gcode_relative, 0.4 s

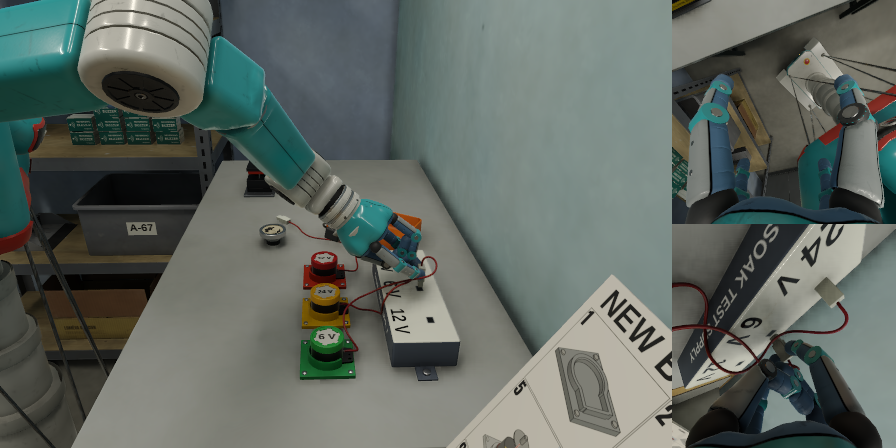R 593 -465 79, 64 -45 -63, 54 -32 78, 0, tips 0 24 79, 11 0 126, 0 -5 96, -13 0 126. L 277 87 254, 0 0 -100, 0 -100 0, 126, tips 0 73 123, 73 0 123, 0 -73 123, -73 0 123. Base. Camera 194 -931 441, 45 78 -44, 87 -49 1

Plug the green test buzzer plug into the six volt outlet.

T1 G91 G1 X-0.7 Y-0.7 Z-10.1 A0.2 B-0.4 C2.2 S0.1
